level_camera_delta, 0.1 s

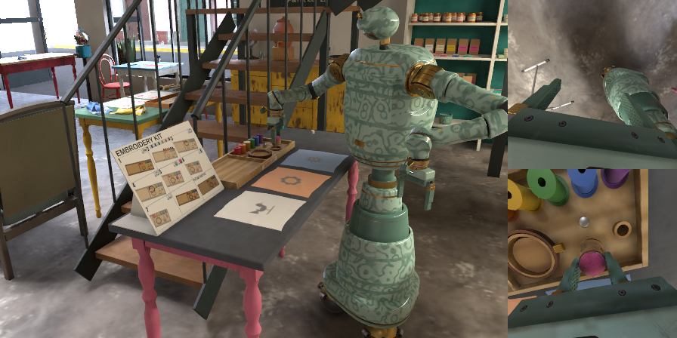R 98 619 2092, -1 100 1, 47 -1 88, 44. L 530 629 1377, 0 100 0, -48 0 88, 110. Base. Camera 1520, -1 35 94, 100 2 0

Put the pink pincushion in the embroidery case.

R500503500500500500497 L500500500 B500500500
